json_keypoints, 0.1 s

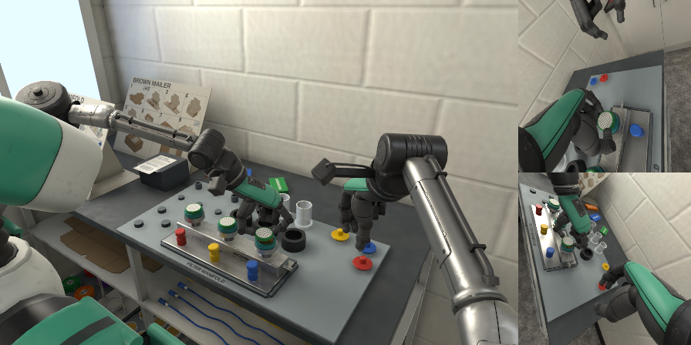R 493 -259 186, 1 0 -100, 75 66 0, 34, tips 15 22 124, 24 71 126, 6 72 125, -10 40 66, -22 39 60. L 494 -65 101, -1 0 -100, -66 75 1, 21, tips 17 -22 107, 17 -70 108, 7 -45 63, -10 -43 56, -22 -41 51. Base. Camera -6 -434 564, 71 54 -45, 59 -80 -2
{"right": {"points": [492.3, -258.2, 305.8, 472.9, -276.4, 185.7, 513.3, -240.6, 185.9], "thumb": [15.3, 22.3, 124.3], "index": [23.5, 71.0, 125.6], "middle": [6.1, 71.5, 124.9], "ring": [-9.7, 39.9, 66.2], "little": [-21.6, 38.8, 59.8]}, "left": {"points": [494.5, -64.9, 221.5, 480.0, -49.5, 101.6, 507.0, -79.9, 101.3], "thumb": [16.7, -22.0, 106.8], "index": [16.8, -70.2, 107.7], "middle": [6.6, -45.0, 62.8], "ring": [-9.8, -43.2, 55.5], "little": [-21.8, -41.4, 50.8]}, "base": [0.0, 0.0, 0.000]}

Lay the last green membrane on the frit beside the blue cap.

{"right": {"points": [492.5, -258.6, 305.6, 473.1, -276.7, 185.5, 513.3, -241.0, 185.6], "thumb": [15.3, 22.5, 124.2], "index": [23.6, 70.6, 125.2], "middle": [6.0, 71.2, 124.8], "ring": [-9.6, 39.9, 65.8], "little": [-21.3, 39.2, 59.5]}, "left": {"points": [496.7, -64.9, 219.1, 487.2, -55.2, 99.2, 504.3, -74.1, 99.0], "thumb": [16.5, -26.2, 105.2], "index": [17.2, -64.8, 105.9], "middle": [6.6, -44.2, 63.3], "ring": [-10.0, -43.5, 55.4], "little": [-21.4, -41.5, 50.8]}, "base": [-0.2, 0.0, 0.000]}
